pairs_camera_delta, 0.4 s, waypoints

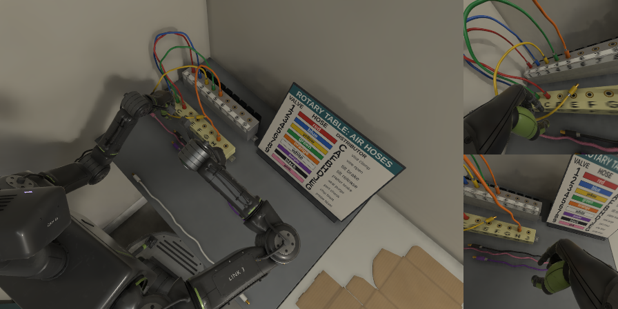R -91 30 945, -41 35 84, 83 -25 50, 12, tips 15 28 125, 15 66 126, 6 44 74, -10 40 66, -22 39 59. L -228 -156 1099, 11 43 90, -27 88 -39, 9, tips 15 -30 124, 16 -63 126, 7 -44 74, -10 -40 66, -21 -39 59. Base. Camera 1034, 1 -42 -91

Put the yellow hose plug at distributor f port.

R: position x=+17 y=+7 z=-12 rotation rx=-5.9 ry=-4.6 rz=-4.3 grip=-1 thumb thumb_x=+0 thumb_y=+0 thumb_z=+0 index index_x=+0 index_y=-1 index_z=+1 middle middle_x=+0 middle_y=+0 middle_z=-1 little little_x=+0 little_y=+0 little_z=+0 | L: position x=+6 y=-5 z=+12 rotation rx=-5.8 ry=-6.4 rz=-6.6 grip=+1 thumb thumb_x=+0 thumb_y=+1 thumb_z=+0 index index_x=+0 index_y=+0 index_z=+0 middle middle_x=+0 middle_y=+1 middle_z=-1 little little_x=+0 little_y=+0 little_z=+0 | base forward=+0 left=+0 turn_left=+0.0
